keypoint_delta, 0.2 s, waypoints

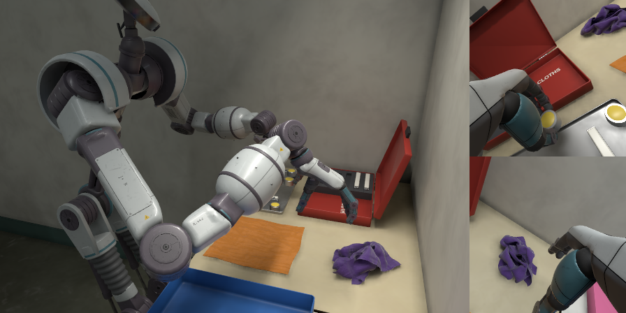R 258 591 1019, 0 100 0, 94 0 -33, 119, tips 21 -14 152, 30 130 154, 6 130 155. L 221 712 1496, 2 100 -1, -95 2 33, 33, tips 21 -30 153, 30 -85 155, 6 -82 154. Base. Camera 802, 0 38 92, 100 0 0

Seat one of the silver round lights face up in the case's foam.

R500500500500500500500500500 L538501522514500494487500504t502481496i499513497m500505499 B500500500
